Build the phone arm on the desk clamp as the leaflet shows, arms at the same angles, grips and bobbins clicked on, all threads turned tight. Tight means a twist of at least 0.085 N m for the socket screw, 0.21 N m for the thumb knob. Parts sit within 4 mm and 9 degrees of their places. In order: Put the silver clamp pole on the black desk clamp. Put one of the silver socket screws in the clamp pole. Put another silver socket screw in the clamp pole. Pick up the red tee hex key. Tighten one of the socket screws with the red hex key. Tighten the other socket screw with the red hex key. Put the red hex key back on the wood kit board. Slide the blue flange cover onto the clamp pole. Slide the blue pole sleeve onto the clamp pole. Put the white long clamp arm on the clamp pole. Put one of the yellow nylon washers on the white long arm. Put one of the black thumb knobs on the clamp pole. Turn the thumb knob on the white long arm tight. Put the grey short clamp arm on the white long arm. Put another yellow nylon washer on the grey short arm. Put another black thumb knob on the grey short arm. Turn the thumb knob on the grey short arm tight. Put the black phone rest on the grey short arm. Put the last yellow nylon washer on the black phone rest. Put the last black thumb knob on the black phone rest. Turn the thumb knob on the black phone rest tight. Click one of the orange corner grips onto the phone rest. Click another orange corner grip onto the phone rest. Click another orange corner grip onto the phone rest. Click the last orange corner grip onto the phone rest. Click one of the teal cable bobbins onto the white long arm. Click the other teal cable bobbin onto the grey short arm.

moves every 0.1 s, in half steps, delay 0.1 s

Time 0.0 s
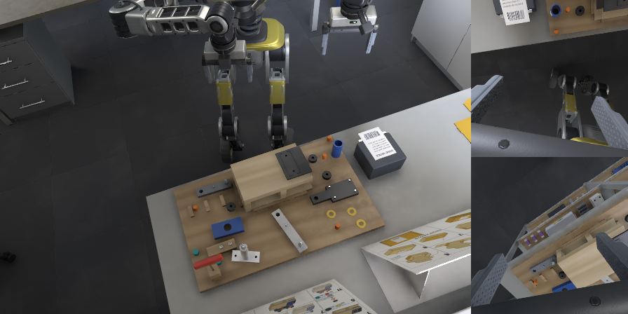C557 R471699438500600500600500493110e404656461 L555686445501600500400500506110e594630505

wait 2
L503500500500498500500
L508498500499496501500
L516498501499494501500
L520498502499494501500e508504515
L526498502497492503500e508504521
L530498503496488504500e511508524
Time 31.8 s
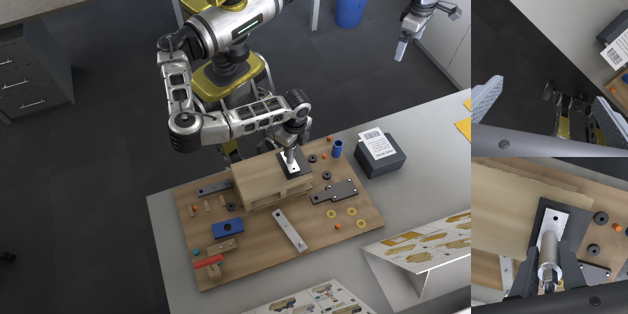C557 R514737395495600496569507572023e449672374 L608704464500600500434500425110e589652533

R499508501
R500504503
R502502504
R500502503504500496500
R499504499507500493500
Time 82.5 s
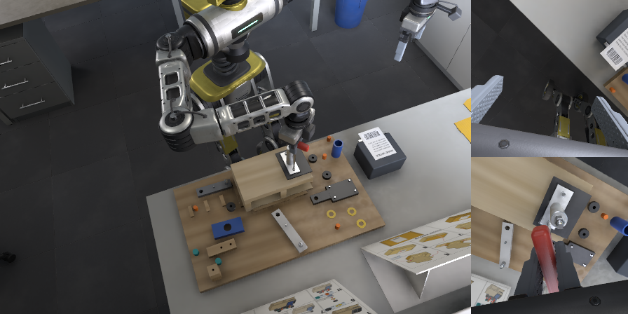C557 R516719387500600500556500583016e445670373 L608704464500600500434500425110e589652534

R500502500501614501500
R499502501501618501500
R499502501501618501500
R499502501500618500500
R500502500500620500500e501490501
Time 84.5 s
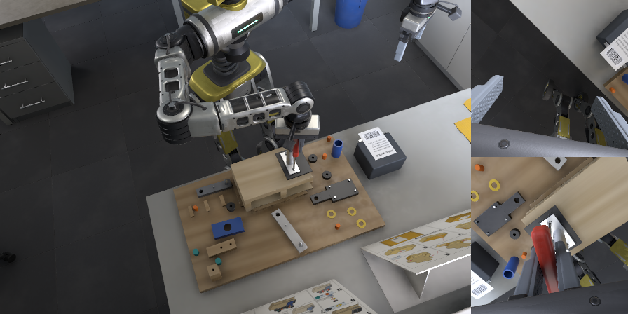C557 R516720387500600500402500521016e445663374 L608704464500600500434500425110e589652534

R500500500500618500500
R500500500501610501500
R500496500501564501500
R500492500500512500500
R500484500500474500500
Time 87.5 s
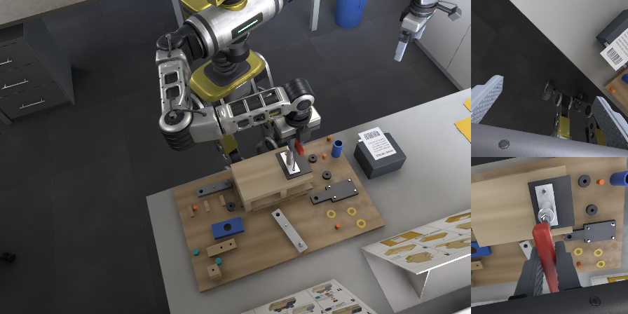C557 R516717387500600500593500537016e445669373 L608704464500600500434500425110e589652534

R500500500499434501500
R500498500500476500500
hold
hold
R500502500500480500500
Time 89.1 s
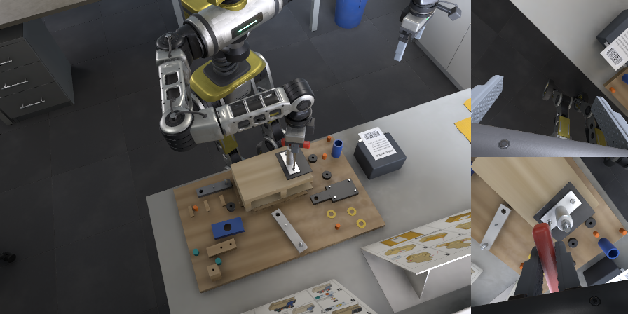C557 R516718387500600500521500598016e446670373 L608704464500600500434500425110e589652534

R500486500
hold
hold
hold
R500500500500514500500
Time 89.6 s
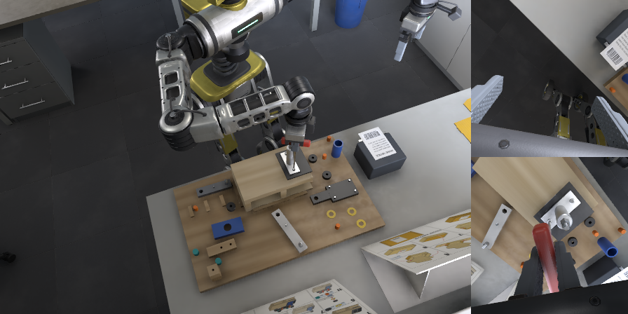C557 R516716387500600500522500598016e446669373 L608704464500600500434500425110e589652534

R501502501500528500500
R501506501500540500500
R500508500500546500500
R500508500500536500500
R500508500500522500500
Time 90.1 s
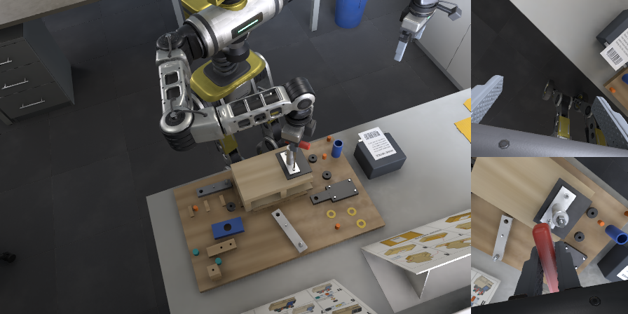C557 R516717387500600500543500590016e446669373 L608704464500600500434500425110e589652534

R500506500
R500506500500504500500
R500504500500516500500
R500502500500522500500
R500502500500490500500
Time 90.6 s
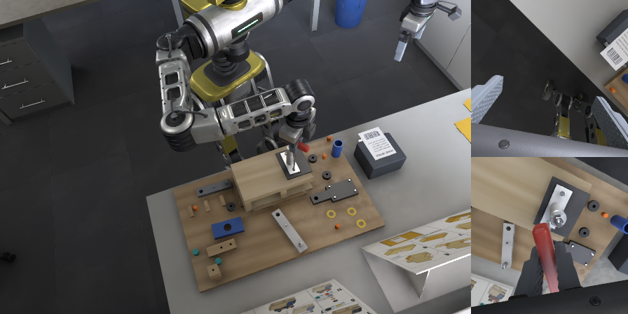C557 R516718387500600500560500580016e446670373 L608704464500600500434500425110e589652534

R500502500500454500500
R500500500500460500500
R500500500500484500500
hold
hold
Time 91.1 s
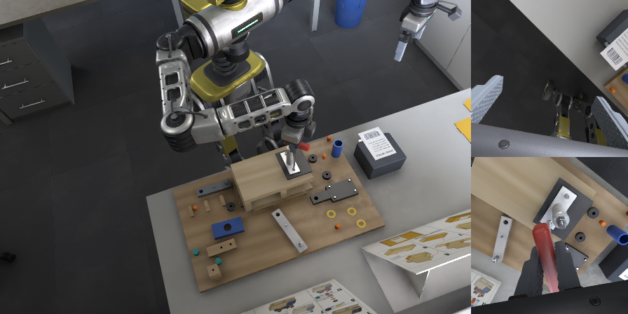C557 R516719387500600500544501590016e446670373 L608704464500600500434500425110e589652534

R500500500500516500500
R500500500500536500500e497492500
R500500500500570500500
R500502500500602500500
R500502500500616500500
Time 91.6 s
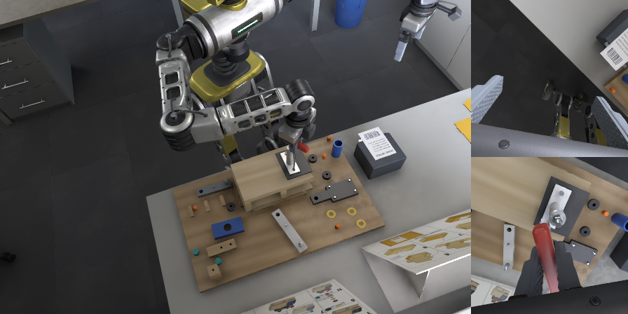C557 R516719387500600500560501580016e446669373 L608704464500600500434500425110e589652534

R500502500503618500500
R500502500501618499500
R499502501500618500500e497492500
R499502501500618500500
R500502500501618499500
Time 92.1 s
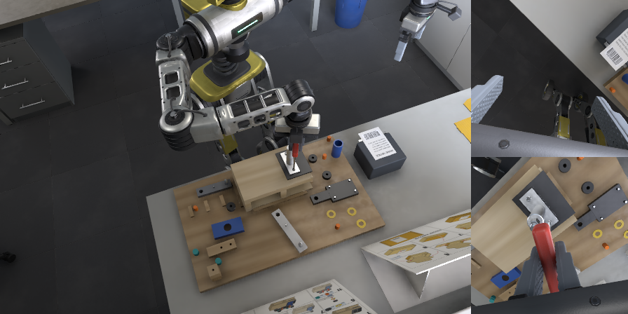C557 R516719387500600500597500474016e446668373 L608704464500600500434500425110e589652534

R500502500501618499500
R500502500501620501500e501490501
R500502500501620501500
R500502500500618500500
R500502500500618500500
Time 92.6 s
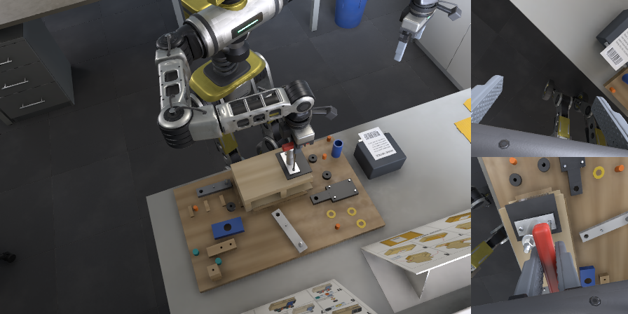C557 R516719387500600500520500402016e445666373 L608704464500600500434500425110e589652534

R500502500500618500500
R500502500500618500500
R500502500500618500500e499488501
R500502500500620500500
R500502500500620500500
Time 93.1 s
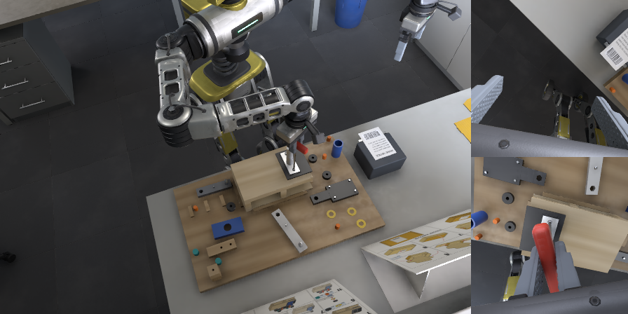C557 R516719387501600500422500438016e445665373 L608704464500600500434500425110e589652534

R500502500500618500500
R500502500500618500500
R500502500500618500500
R500502500500618500500e503488503
R500502500500620500500
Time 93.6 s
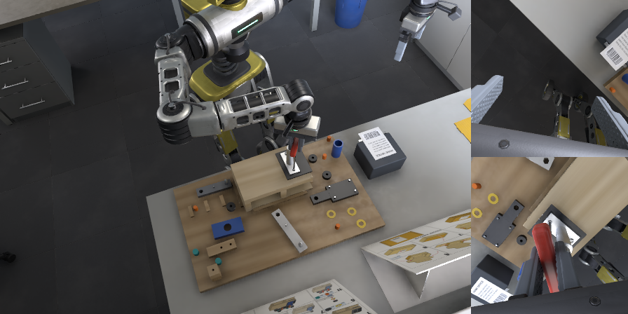C557 R516719387500600499409501542016e445663374 L608704464500600500434500425110e589652534

R500502500500610500500e500484503
R500498500501564499500
R500494500501512499500
R501486501500472500500
R501482501500448500500
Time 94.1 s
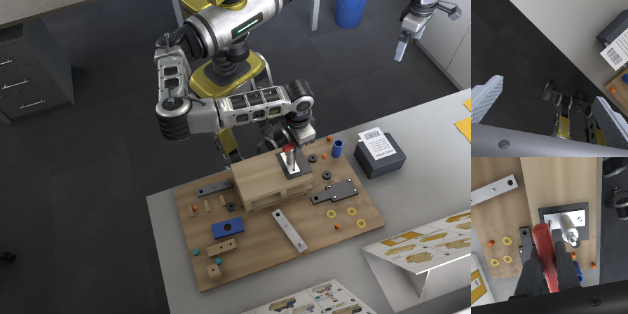C557 R516719387500600499459500591016e445660374 L608704464500600500434500425110e589652534

R500488500500422500500
R499496499500400500500
R500500500500390500500
R501500501500388500500e503504500
R500500500499388501500
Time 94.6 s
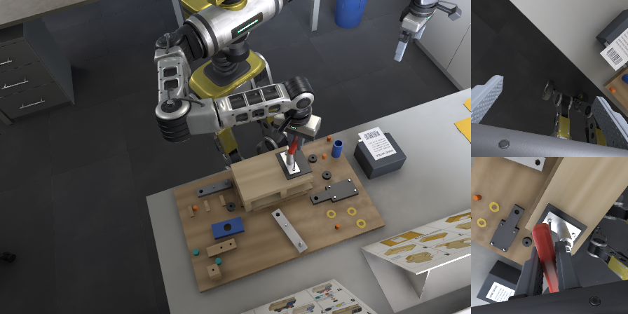C557 R516716387500600500407501537016e445661374 L608704464500600500434500425110e589652534

R500500500500388500500
R500500500500388500500
R500500500500386500500
R500500500500386500500
R500500500500388500500
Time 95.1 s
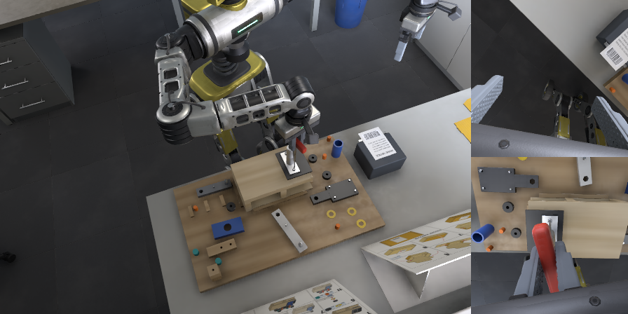C557 R516716387500600500422500438016e445664374 L608704464500600500434500425110e589652534

R499500499500388500500e500500500
R500500500500386500500
R500498500500386500500
R500500500500388500500
R500500500500388500500
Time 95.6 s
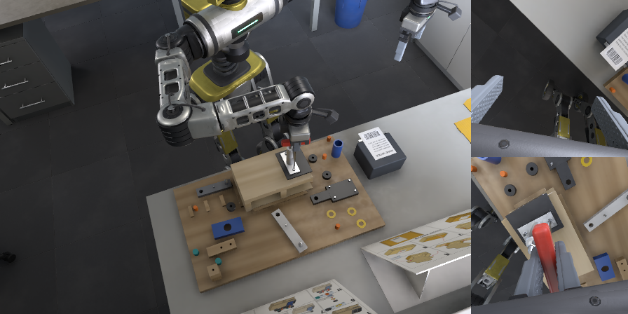C557 R516716387500600500515500401016e445665373 L608704464500600500434500425110e589652534

R500500500500388500500
R500500500501388501500
R500500500501386501500
R500500500500386500500e500500500
R500500500500388500500
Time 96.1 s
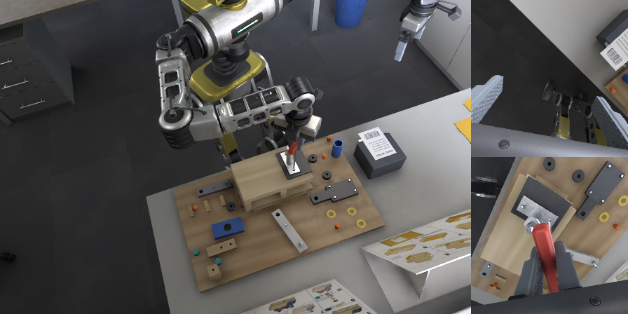C557 R516716387500600501593501464016e446668373 L608704464500600500434500425110e589652534

R500498500500388500500
R500500500500386500500
R500500500500386500500
R500500500500396500500
R500500500500434500500
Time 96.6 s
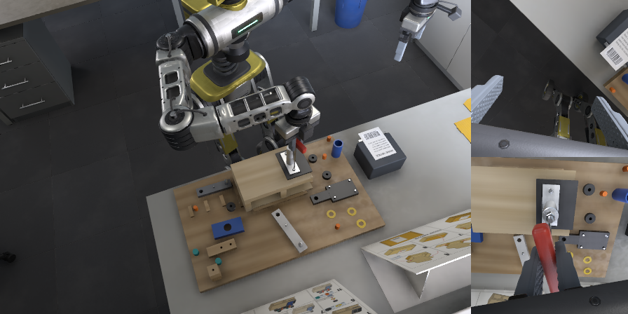C557 R516716387500600500577500564016e446669373 L608704464500600500434500425110e589652534

hold
R500500500500496500500
hold
hold
R500502500
R500506500
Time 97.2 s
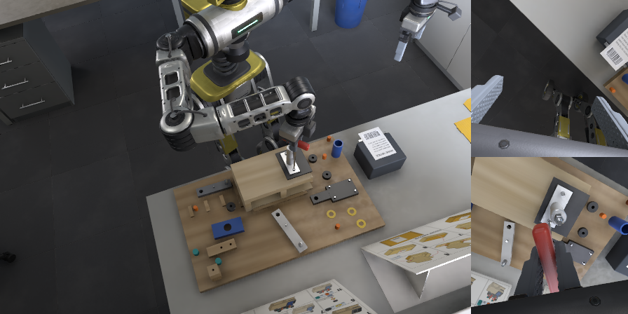C557 R516716387500600500555500583016e446670373 L608704464500600500434500425110e589652534

R500510500500498500500
R500510500
R500508500
R500506500500508500500
R500504500500550500500
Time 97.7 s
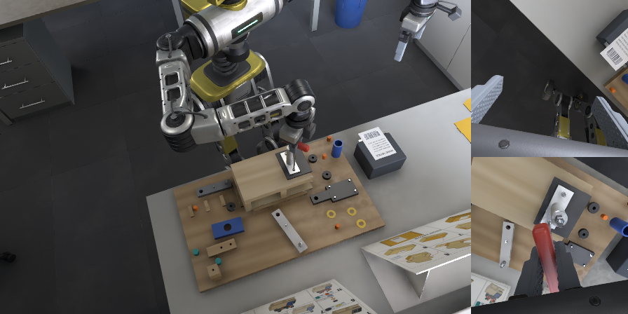C557 R516718387500600500555500584016e446670373 L608704464500600500434500425110e589652534

R500502500500594500500e497492500
R500500500500614500500
R500502500500618500500
R500502500500620500500
R499502501500620500500
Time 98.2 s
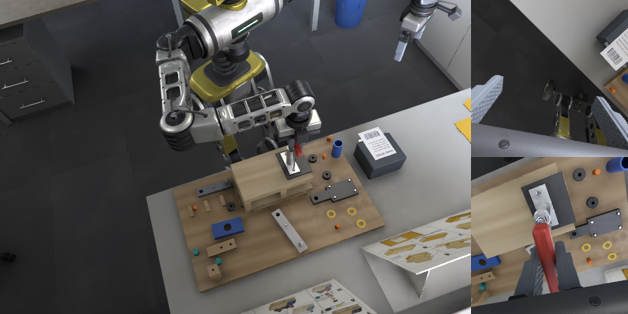C557 R516719387500600500600500508016e446669373 L608704464500600500434500425110e589652534

R499502501500618500500
R500502500500618500500e497492500
R500502500500620500500
R500500500500620500500
R500500500500618500500
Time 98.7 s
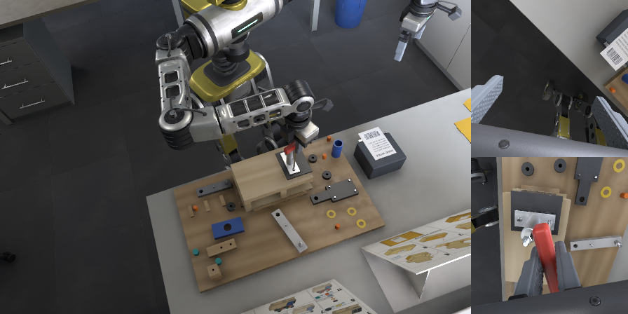C557 R516719387500600500561500421016e445668373 L608704464500600500434500425110e589652534

R500500500500618500500
R500502500500620500500e499486501
R500502500500620500500
R500500500500618500500
R500500500501618501500
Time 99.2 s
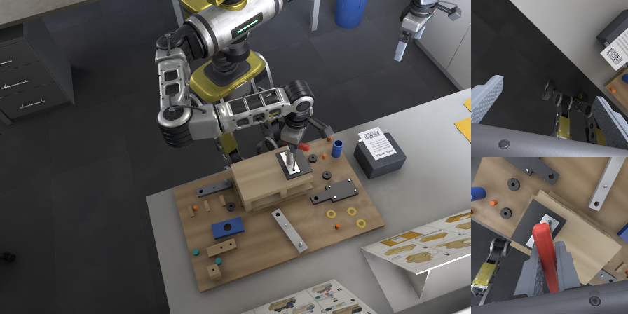C557 R516719387501600500456500410016e445666373 L608704464500600500434500425110e589652534

R500500500501620501500
R499500501500620500500
R499502501500618500500
R500502500500618500500
R500502500501620501500e499488501
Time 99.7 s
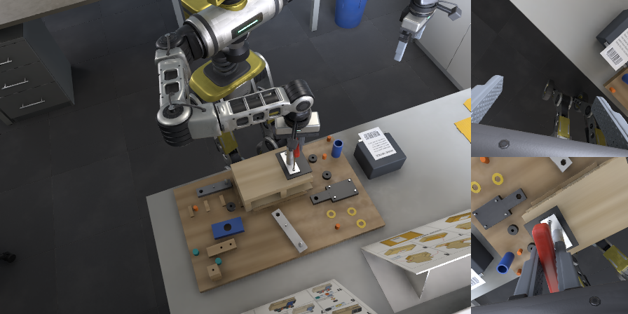C557 R516719387500600499401500510016e445665373 L608704464500600500434500425110e589652534

R500502500501616501500
R500502500500600500500
R500502500500582500500
R500502500500572500500e502480504
R500498500500546500500e502468507
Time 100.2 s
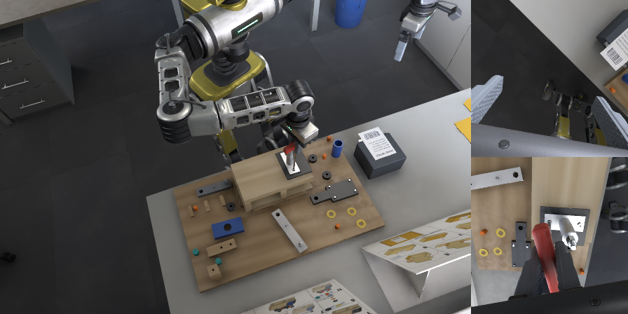C557 R516719387500600500443500582016e445663374 L608704464500600500434500425110e589652534

R500494500500512500500
R500488500500478500500
R500480500500456500500
R500484500500430500500
R500494500500406500500
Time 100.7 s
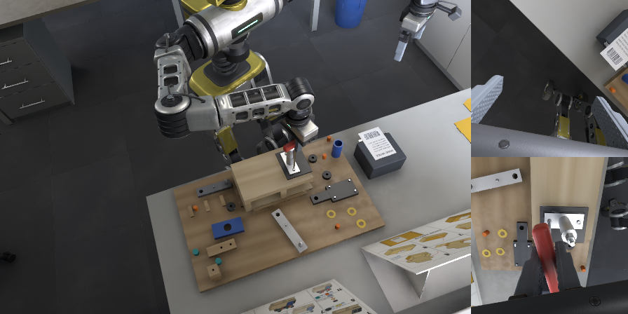C557 R516716387500600500441500581016e445658375 L608704464500600500434500425110e589652534

R500500500500392500500
R500500500500388500500e499504499
R500500500500388500500
R500500500500388500500
R500500500500386500500
